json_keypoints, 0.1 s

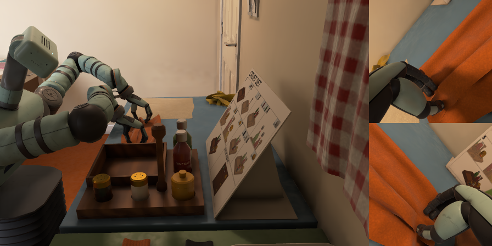R 521 84 13, 2 0 -100, 100 0 2, 20, tips 13 23 104, 18 55 105, 3 56 105. L 515 306 13, 1 0 -100, -100 0 -1, 19, tips 13 -25 104, 18 -57 105, 4 -55 105. Base. Camera 693 -913 482, 0 93 -37, 100 -1 -2
{"right": {"points": [519.5, 84.0, 132.9, 501.5, 84.0, 12.6, 541.0, 84.1, 13.2], "thumb": [13.1, 23.2, 103.7], "index": [17.6, 54.7, 104.5], "middle": [3.5, 56.0, 105.2]}, "left": {"points": [513.8, 306.0, 132.7, 495.9, 306.1, 12.5, 534.4, 305.9, 13.0], "thumb": [13.0, -25.1, 103.9], "index": [17.6, -57.2, 105.0], "middle": [3.8, -55.3, 104.7]}, "base": [0.0, 0.0, 0.000]}

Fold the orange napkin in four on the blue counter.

{"right": {"points": [520.3, 84.4, 138.2, 501.3, 84.4, 17.9, 542.8, 84.4, 18.5], "thumb": [13.1, 21.1, 104.3], "index": [17.7, 54.7, 105.5], "middle": [3.4, 55.8, 105.3]}, "left": {"points": [514.2, 306.2, 138.2, 495.8, 306.2, 17.9, 535.8, 306.2, 18.5], "thumb": [12.7, -23.9, 103.5], "index": [17.6, -57.1, 105.2], "middle": [3.0, -54.8, 104.7]}, "base": [0.2, 0.0, 0.000]}
